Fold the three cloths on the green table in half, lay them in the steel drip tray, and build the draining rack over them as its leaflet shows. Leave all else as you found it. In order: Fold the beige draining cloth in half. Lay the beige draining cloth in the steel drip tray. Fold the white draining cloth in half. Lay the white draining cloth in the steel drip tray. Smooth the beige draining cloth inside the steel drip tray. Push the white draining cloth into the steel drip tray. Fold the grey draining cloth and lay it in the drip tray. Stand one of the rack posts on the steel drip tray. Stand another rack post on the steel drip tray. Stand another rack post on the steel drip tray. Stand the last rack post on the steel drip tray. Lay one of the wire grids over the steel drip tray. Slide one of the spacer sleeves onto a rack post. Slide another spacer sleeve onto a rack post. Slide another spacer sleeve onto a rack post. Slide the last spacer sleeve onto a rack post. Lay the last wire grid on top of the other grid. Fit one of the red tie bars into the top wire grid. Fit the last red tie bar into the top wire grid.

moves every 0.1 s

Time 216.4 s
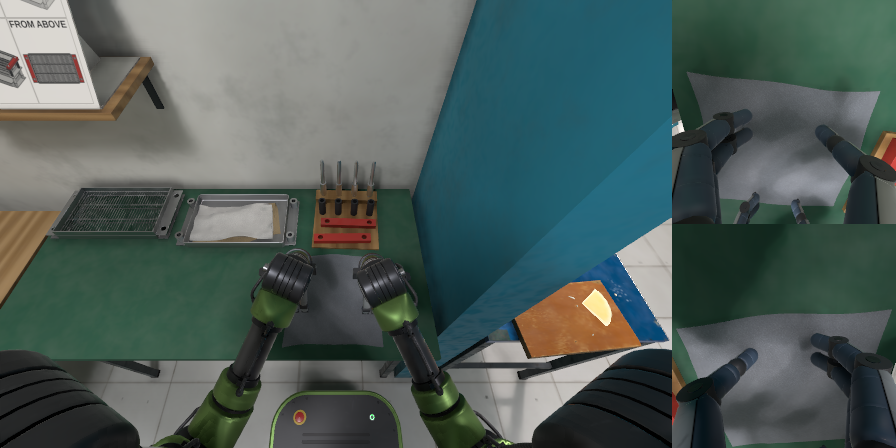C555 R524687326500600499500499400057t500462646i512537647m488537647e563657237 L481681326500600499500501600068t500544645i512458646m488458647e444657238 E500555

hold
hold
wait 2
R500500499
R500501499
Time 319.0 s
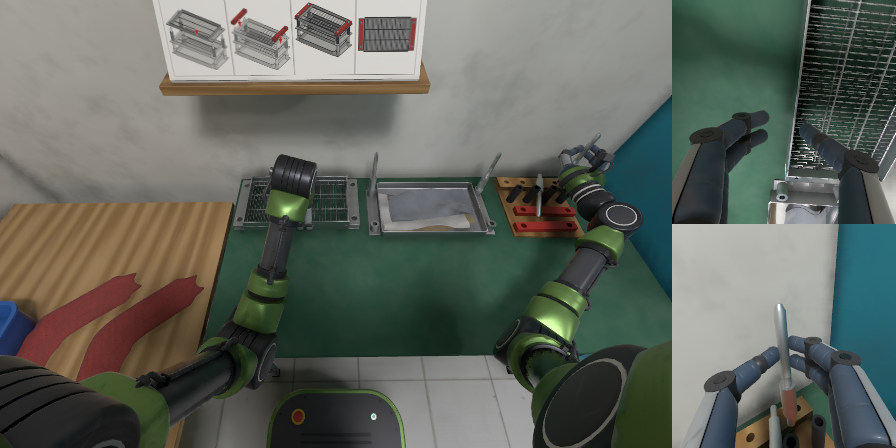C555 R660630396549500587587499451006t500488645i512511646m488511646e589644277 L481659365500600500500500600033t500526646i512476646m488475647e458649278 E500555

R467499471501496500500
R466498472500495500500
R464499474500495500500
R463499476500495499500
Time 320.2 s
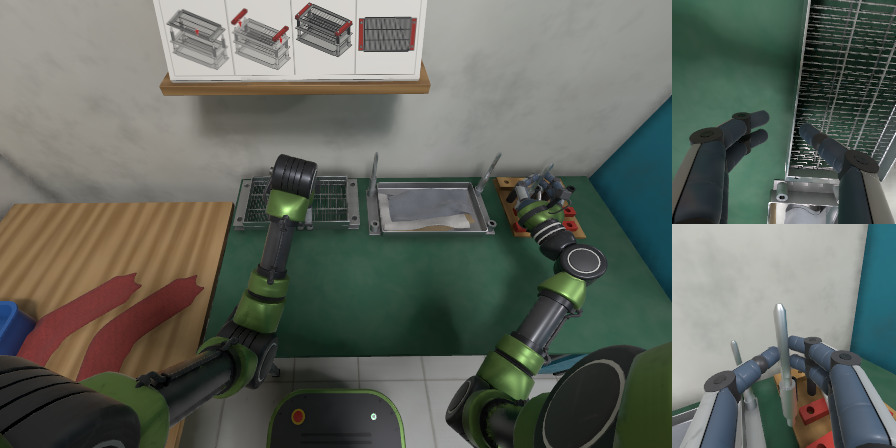C555 R625633375536500593593500464006t500488645i512511646m488511646e565656253 L481659365500600500500500600033t500526646i512476646m488475647e458649278 E500555

R470507486500496500500
R472508486501497500500
R474509488501497500500
R480510490501497499500
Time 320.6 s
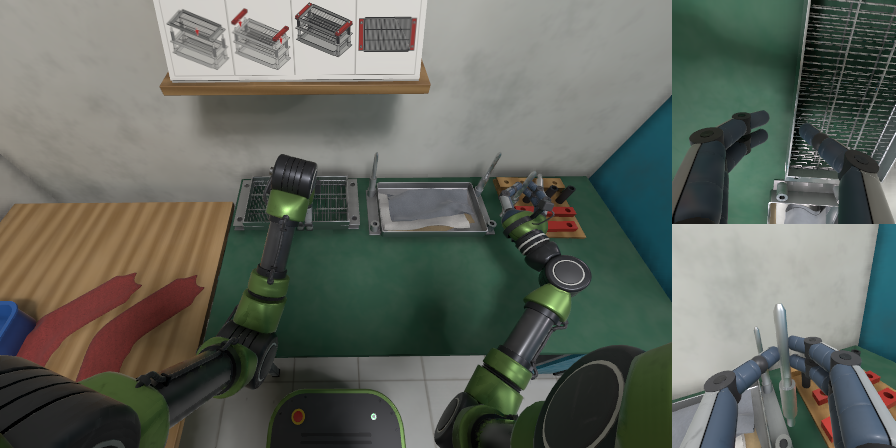C555 R614637370532500595595500468006t500488645i512511646m488511646e559657246 L481659365500600500500500600033t500526646i512476646m488475647e458649278 E500555

R486511494500497500500
R493512496
R497511498
R499507499
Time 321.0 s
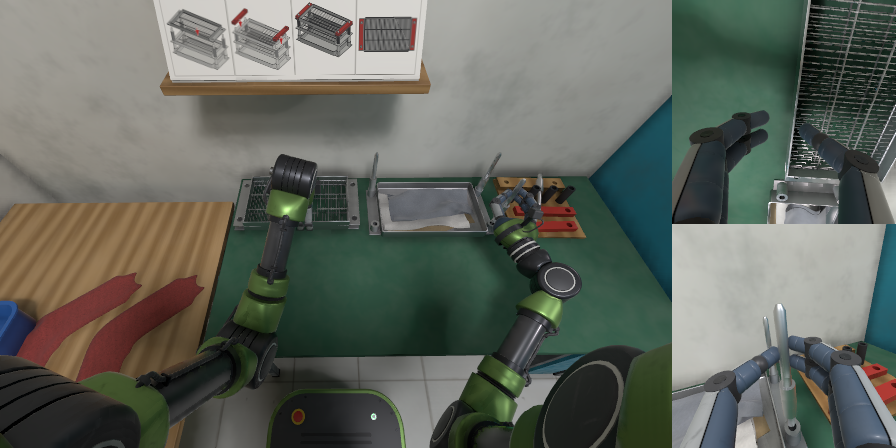C555 R610641368529500596596500471006t500488645i512511646m488511646e557657244 L481659365500600500500500600033t500526646i512476646m488475647e458649278 E500555

hold
R499500499
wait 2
R500499499
R500500498
hold
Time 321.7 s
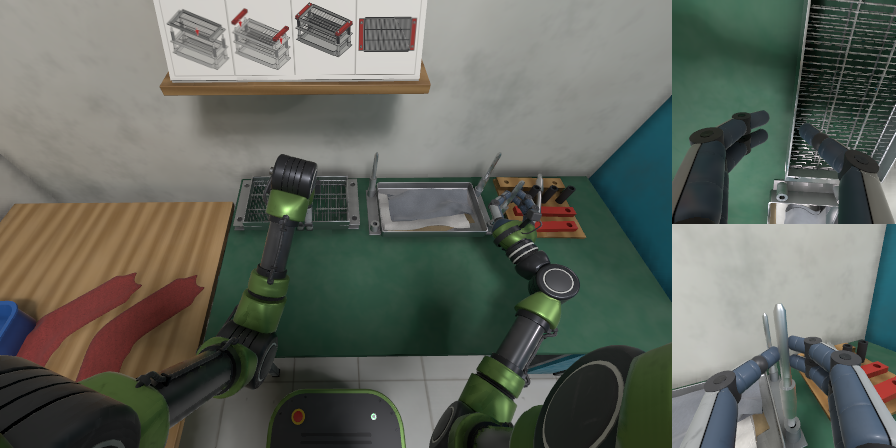C555 R610642368529500596596500471006t500488645i512511646m488511646e557657244 L481659365500600500500500600033t500526646i512476646m488475647e458649278 E500555

R500500499
R500500499
hold
hold
R499499499
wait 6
R500500499
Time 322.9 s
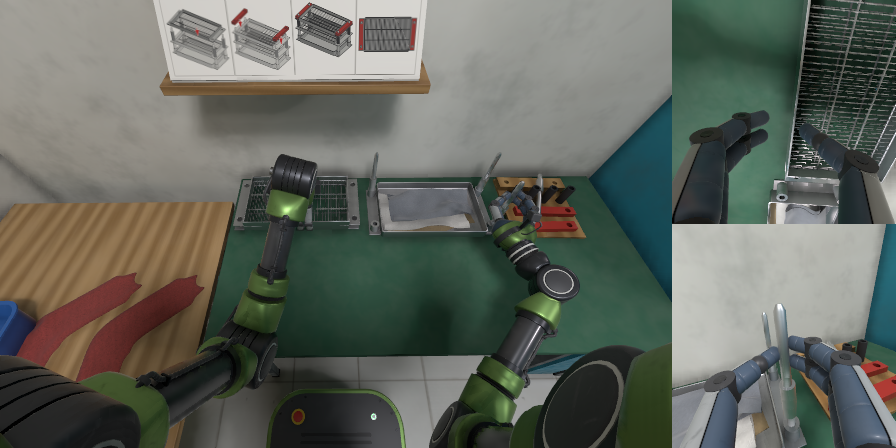C555 R610642368529500596596500471006t500488645i512511646m488511646e557657243 L481659365500600500500500600033t500526646i512476646m488475647e458649278 E500555

hold
R499501499
hold
R499501499
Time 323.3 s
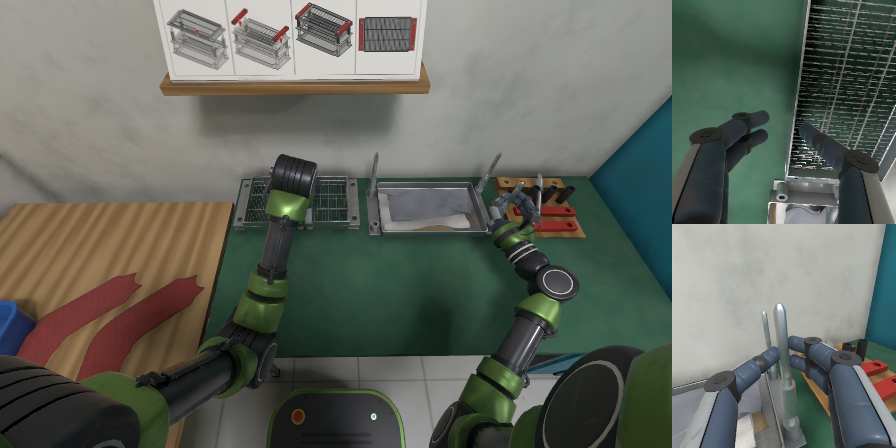C555 R610643368529500596596500471006t500488645i512511646m488511646e557657243 L481659365500600500500500600033t500526646i512476646m488475647e458649278 E500555

hold
R500501499
R499502499t500513494m500489496
R499503499
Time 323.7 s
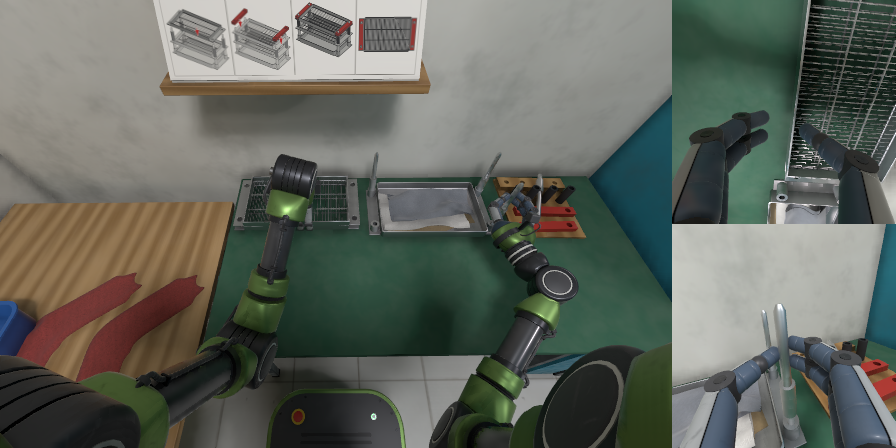C555 R610644368529500596596500471006t500488645i512511646m488511646e557657243 L481659365500600500500500600033t500526646i512476646m488475647e458649278 E500555

R499504499
R499505499
R499506499
R499506499
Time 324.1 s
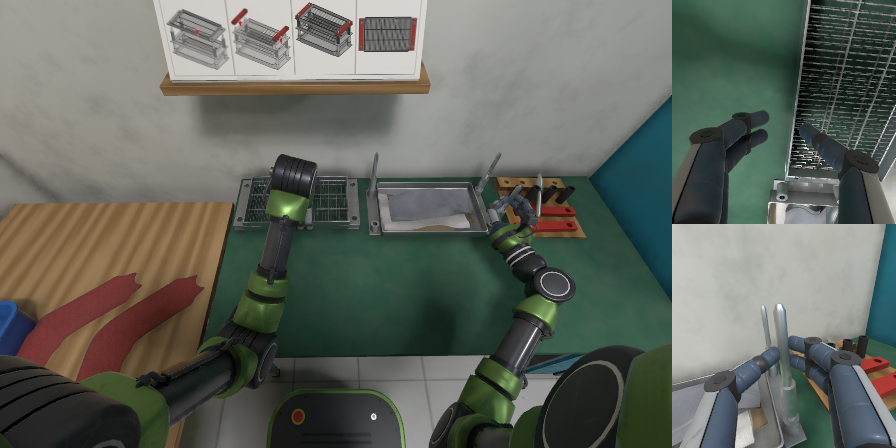C555 R610646368529500596596500471006t500488645i512511646m488512646e557657243 L481659365500600500500500600033t500526646i512476646m488475647e458649278 E500555

R500506499
R500505499
R500504499
R499503499
